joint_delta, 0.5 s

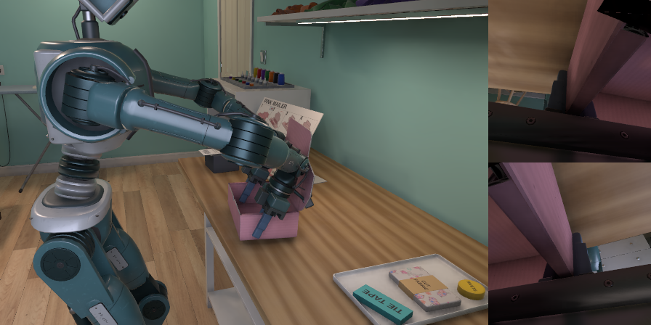R joints 76 24 -105 77 104 -82 51, 411 -115 34, -44 2 -90, -2 -100 -1, 9. L joints 76 21 -105 72 104 -85 46, 420 115 35, -45 2 -89, -5 -100 1, 9. Torso joints 439. Base. Camera 182 -1023 530, 20 93 -31, 98 -20 1

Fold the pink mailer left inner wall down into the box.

R501502500504496502499497 L499500503500498498501497 T501 B500500500
